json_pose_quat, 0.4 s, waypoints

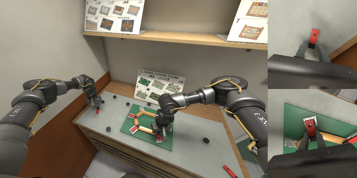R 415 -126 68, 0 0 -100, -27 96 0, 23. L 600 385 46, 0 0 -100, -23 97 0, 36. Base. Camera 135 9 689, 76 8 -65, 10 -99 0
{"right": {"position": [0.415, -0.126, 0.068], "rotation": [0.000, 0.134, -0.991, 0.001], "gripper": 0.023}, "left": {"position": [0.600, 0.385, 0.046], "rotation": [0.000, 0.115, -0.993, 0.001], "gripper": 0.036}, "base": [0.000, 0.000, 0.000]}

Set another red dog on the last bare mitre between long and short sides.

{"right": {"position": [0.415, -0.125, 0.064], "gripper": 0.000}, "left": {"position": [0.599, 0.387, 0.038]}}
